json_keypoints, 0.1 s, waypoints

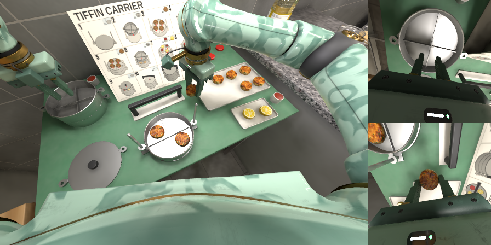R 470 -63 96, 0 0 -100, 85 53 0, 45. L 464 378 115, 0 0 -100, 37 -93 0, 29. Base. Camera 158 -5 435, 46 -4 -89, -8 -100 0
{"right": {"points": [470.0, -63.0, 215.7, 442.9, -80.7, 95.7, 497.7, -46.3, 95.6]}, "left": {"points": [464.4, 378.3, 234.6, 473.3, 355.7, 114.7, 455.4, 400.8, 114.6]}, "base": [0.0, 0.0, 0.000]}

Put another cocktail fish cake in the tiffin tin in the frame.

{"right": {"points": [423.9, -19.1, 225.7, 402.9, -43.6, 105.8, 444.3, 4.2, 105.5]}, "left": {"points": [464.0, 378.3, 234.5, 472.6, 356.1, 114.4, 454.6, 401.3, 114.6]}}
